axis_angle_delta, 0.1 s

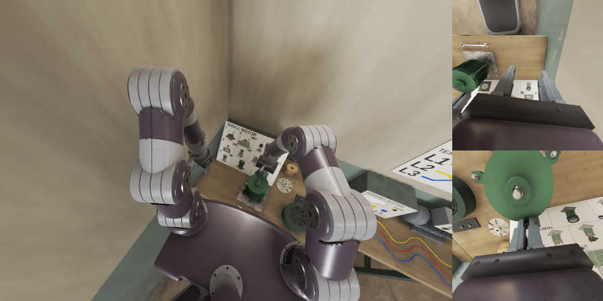R 427 -19 188, 0 1 -100, 14 99 1, 10. L 284 265 298, 0 0 -100, 28 96 0, 50. Base. Camera 8 29 948, 52 21 -83, 38 -92 0

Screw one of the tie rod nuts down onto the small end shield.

right position: 0.0 0.0 0.0; rotation: 0.00 0.00 -1.00 28.0; gripper: 0.9
left position: 0.0 0.0 0.0
base: 0.0 0.0 0.0
